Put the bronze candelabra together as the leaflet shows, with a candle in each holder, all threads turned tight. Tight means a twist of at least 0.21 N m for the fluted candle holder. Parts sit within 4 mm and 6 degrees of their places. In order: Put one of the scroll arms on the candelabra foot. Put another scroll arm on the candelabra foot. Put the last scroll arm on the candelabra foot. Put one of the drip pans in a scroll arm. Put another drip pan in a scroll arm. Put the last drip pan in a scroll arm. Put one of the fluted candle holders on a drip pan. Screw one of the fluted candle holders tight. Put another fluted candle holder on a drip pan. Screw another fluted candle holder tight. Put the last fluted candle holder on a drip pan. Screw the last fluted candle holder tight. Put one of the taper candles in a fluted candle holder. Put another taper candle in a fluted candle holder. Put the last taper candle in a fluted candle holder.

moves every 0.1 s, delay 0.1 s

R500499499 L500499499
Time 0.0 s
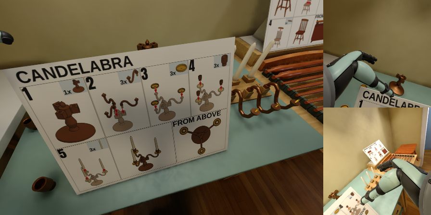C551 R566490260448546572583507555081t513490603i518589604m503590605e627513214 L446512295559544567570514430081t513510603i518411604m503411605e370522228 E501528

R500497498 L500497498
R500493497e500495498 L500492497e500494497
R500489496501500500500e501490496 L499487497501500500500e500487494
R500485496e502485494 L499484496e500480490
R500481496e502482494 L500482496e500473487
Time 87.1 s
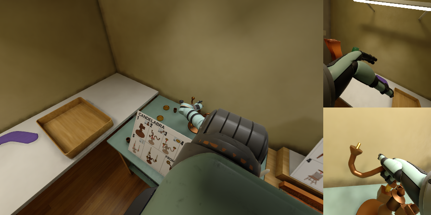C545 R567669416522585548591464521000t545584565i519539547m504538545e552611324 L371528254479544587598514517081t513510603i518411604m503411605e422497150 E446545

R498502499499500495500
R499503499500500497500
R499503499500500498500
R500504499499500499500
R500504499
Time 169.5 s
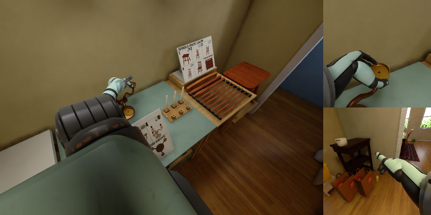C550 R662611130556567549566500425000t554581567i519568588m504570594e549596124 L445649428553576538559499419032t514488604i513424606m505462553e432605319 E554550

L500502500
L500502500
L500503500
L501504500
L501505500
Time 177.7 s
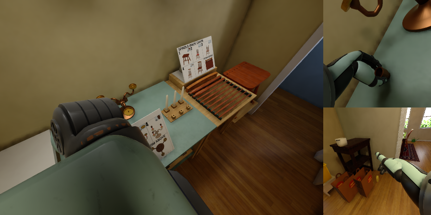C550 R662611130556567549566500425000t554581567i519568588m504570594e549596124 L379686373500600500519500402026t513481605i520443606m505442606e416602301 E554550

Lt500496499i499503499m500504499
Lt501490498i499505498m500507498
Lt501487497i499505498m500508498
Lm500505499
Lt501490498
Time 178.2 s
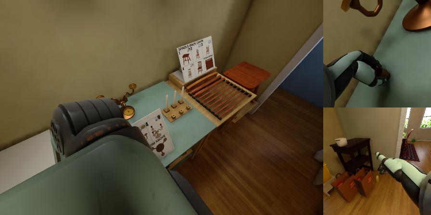C550 R662611130556567549566500425000t554581567i519568588m504570594e549596124 L379686373500600500519500402023t513480604i520444605m505444605e416602301 E554550

hold
hold
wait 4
L500487501500499500500
L500474501500498500500
L503465502499492500500
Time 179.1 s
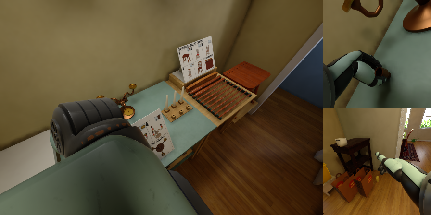C550 R662611130556567549566500425000t554581567i519568588m504570594e549596124 L378683373500600500520500402024t513480604i520444605m505444605e412600296 E554550

L505460504499485499500t500489498i499506499m500506498
L507460507500479499500t501487497m500507498e493495482
L507462509500474500500
L505463511500472500500m500507497
L505466511500471500500
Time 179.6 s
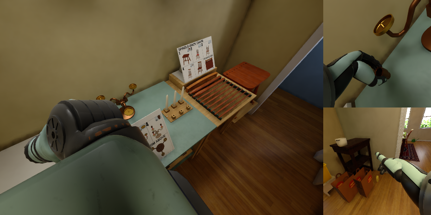C550 R662611130556567549566500425000t554581567i519568588m504570594e550596125 L381663376500600499553499415023t513480604i520444605m505444606e409597289 E554550

L506468511500471500500
L506470511500472500500
L508471513499472500500
L510471515499471500500
L513470518499471500500
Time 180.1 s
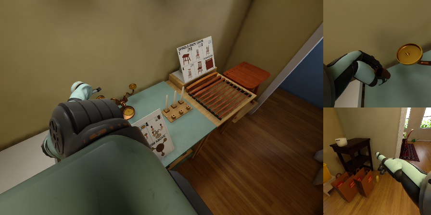C550 R662611130556567549566500425000t554581567i519568588m504570594e550596124 L384645382501600500589500455023t514480604i520444605m506444605e416603300 E554550

L516471520499472499500
L517474522499472499500
L517478523499472500500
L515484521499474500500
L513492517499478499500
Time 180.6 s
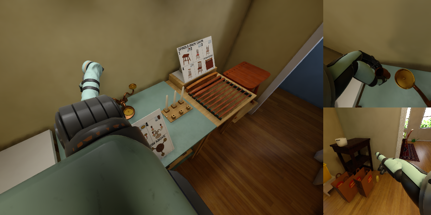C550 R662611130556567549566500425000t554581567i519568588m504570594e549596124 L391632393501600501600499508023t514480604i520444605m506444605e433601325 E554550

L510505511499484499500
L506514506499490500500
L503510503500495500500
hold
hold
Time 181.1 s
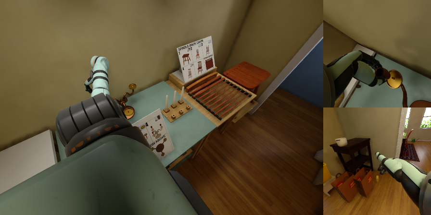C550 R662611130556567549566500425000t554581567i519568588m504570594e549596124 L394635397502600500595498530023t514480604i520444605m506444605e438597333 E554550

hold
hold
hold
L501506500
L501513499t500487497
L501513499
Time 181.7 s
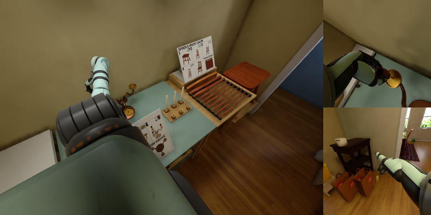C550 R662611130556567549566500425000t554581567i519568588m504570594e549596124 L394638397502600500595498530023t514480604i520444605m506444605e437597332 E554550

L501510500
hold
L501499499
hold
hold
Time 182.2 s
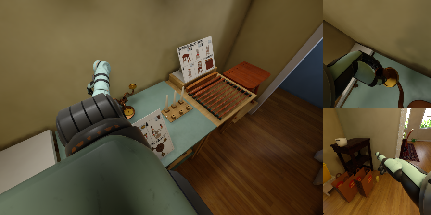C550 R662611130556567549566500425000t554581567i519568588m504570594e549596124 L394642397502600500595498530023t513480604i520444605m506444605e438598332 E554550

hold
hold
hold
L501498500
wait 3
L501499500500500499500
L501500500
L500500500
L500501500
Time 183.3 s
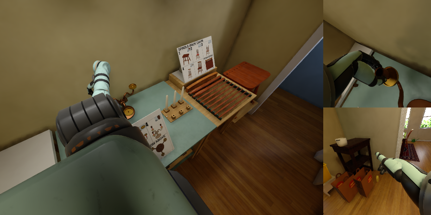C550 R662611130556567549566500425000t554581567i519568588m504570594e549596124 L394642397503600500595497530023t513480604i520444605m506444605e438598332 E554550

L501502500
L501502500
L501503500
L501503500
L501502500501500500500
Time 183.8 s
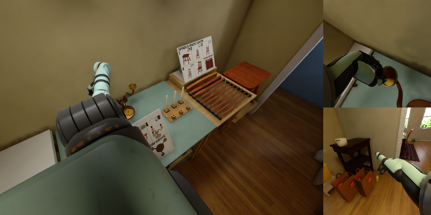C550 R662611130556567549566500425000t554581567i519568588m504570594e549596124 L394644397503600500595498530023t513480604i520444606m506444605e438598332 E554550

hold
hold
hold
L502500501500524501500e482512476
L502500502500548501500t499489497m499506498
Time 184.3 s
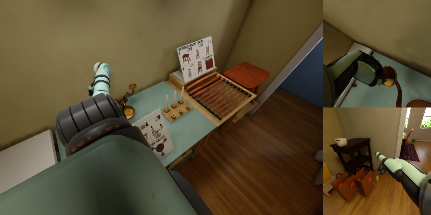C550 R662611129556567549566500425000t554581567i519568588m504570594e549596124 L394644397502600501599498516023t513480604i520444606m506444605e434600327 E554550

L502500500500557500500t499490498i500505499
L502500499501558500500t499491498m500506498
L502501499501557499500t500492498
L502501500500557499500
L502500500501558499500
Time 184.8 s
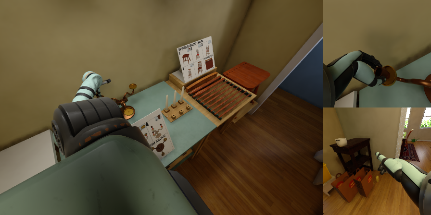C550 R662611130556566549566500425000t554581567i519568588m504570594e550596125 L395645398501600499560499420023t512479604i521444606m505443605e413596306 E554550

L502500500501557499500t500493499
L501500500501556499500t501493499
L500500501501554499500i499504499
L500500501501550500500m500506499
L500500501501546500500
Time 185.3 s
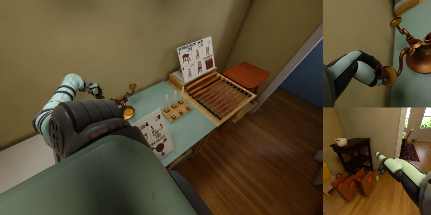C550 R662611130556567549566500425000t554581567i519568588m504570594e550596125 L395645398500600499462499407023t513480604i521445606m505444605e409587311 E554550

L501499501501538499500
L502499501501520499500
L501499501500506500500
L501499500
hold
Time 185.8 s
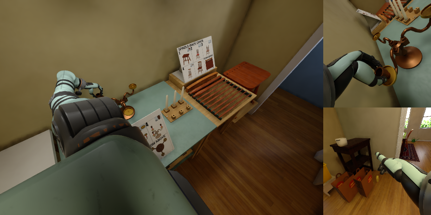C550 R662611130556567549566500425000t554581567i519568588m504570594e549596124 L395645398501600500433501426023t513481605i521445605m505444605e415583324 E554550

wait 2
L501500500t500494499i499502499m500502499
Lt500499500i500501500m500501500
Lt500501500i500499500m500499500
Lt500502500i500498500m500498500
Lt500502500i500498500m500498500
Lt500503500i500497500m500497500
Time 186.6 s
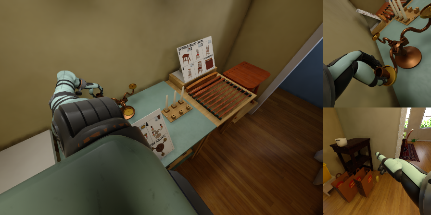C550 R662611130556567549566500425000t554581567i519568588m504570594e549596124 L395645397501600500433501426028t513483605i521443605m505442605e415583324 E554550

Lt500504500i500496500m500496500
Lt500501500i500495500m500496500
hold
hold
L500499501500493500500t499499500
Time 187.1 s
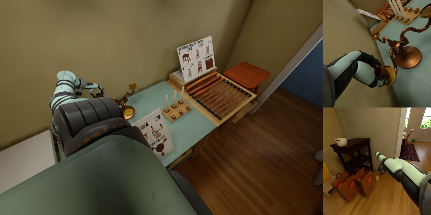C550 R662611130556567549566500425000t554581567i519568588m504570594e549596124 L395645397501600500433501426034t513485605i521438606m505438605e415583324 E554550

L500499501499476500500i499500500
L500498500499462501500
L501498498500454500500e480506457
L502498499501450500500
L504499500501449500500e493501482
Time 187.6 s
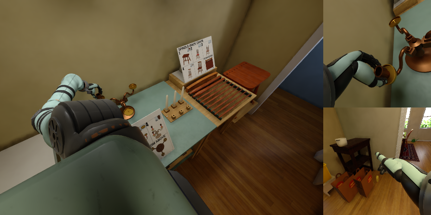C550 R662611130556567549566500425000t554581567i519568588m504570594e550596124 L394645397500600498498498400034t512484605i520438606m505438605e406586306 E554550

L504500501501449500500e505512493
L502499502500448500500e515520505
L501499502500447500500
L500499502500448501500
L500498501499448501500
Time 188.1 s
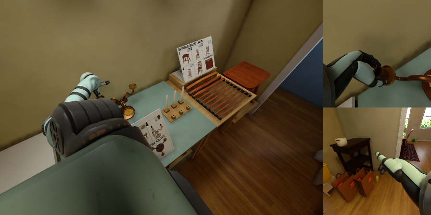C550 R662611130556567549566500425000t554581567i519568588m504570594e549596124 L395645398503600501582498443034t512484605i520438606m505438605e414596309 E554550

L501499500498447501500
L501499501498447501500
L502498501498448501500
L502499500498451501500
L503499499498468501500
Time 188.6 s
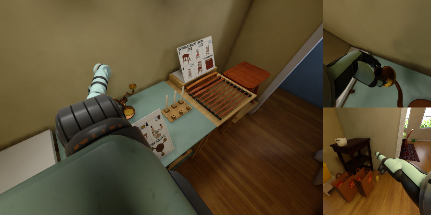C550 R662611130556567549566500425000t554581567i519568588m504570594e549596124 L394645398502600502593498537034t512484605i520438606m505438605e435594334 E554550

hold
L501498499499498500500
hold
hold
Lt500497500i500503500m500502500
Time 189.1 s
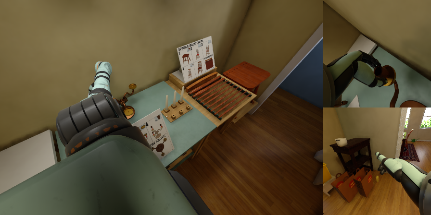C550 R662611130556567549566500425000t554581567i519568588m504570594e549596124 L395645398501600501588498547034t512484605i520438606m505438605e438591338 E554550

Lt500494500i500506500m500505500
hold
Lt500495500i500501500m500505500
Lt500498500m501500500
Lt500496499i500504499m500502499
Lt501492498i500507499m500504499
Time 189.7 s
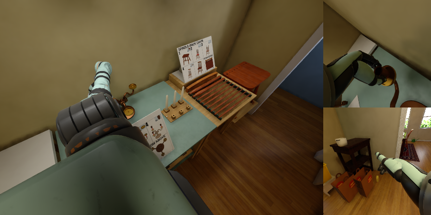C550 R662611130556567549566500425000t554581567i519568588m504570594e549596124 L395645397501600501588498547025t513479605i520441606m505441605e438591337 E554550

Lt501494499i500506499m500504499
L501499500500503500500t501494499
L500498500500520500500
L499498500500540500500e471525457
L500498499501550500500t500492498i499505499
L500498499501553500500t499491498m500504499
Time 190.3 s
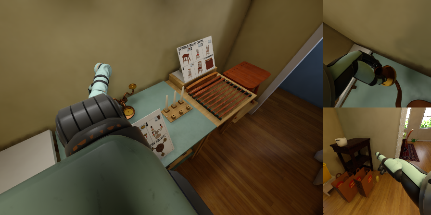C550 R662611129556567549566500425000t554581567i519568588m504570594e549596124 L394645397501600500600499508024t514479605i521443606m505442605e427599322 E554550

L500499499501553499500t499491498i499505499
L500499499500553499500
L501499500500553500500e464476470
L501499501501552499500
L501499500501552498500
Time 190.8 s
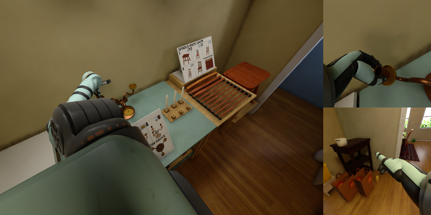C550 R662611130556567549566500425000t554581567i519568588m504570594e549596124 L395645398501600499560499420024t513479605i520443606m505442606e408590305 E554550

L501499500501552499500
L500499501501551500500
L499499502501550500500
L500498502501547499500
L501499502501544499500
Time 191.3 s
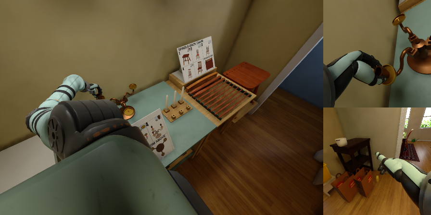C550 R662612130556567549566500425000t554581567i519568588m504570594e550596125 L394645398500600499469499405024t513479605i520443606m505442605e408585312 E554550

L501499501501536499500
L502498500501519500500
L502498500500506500500
L501498500
hold
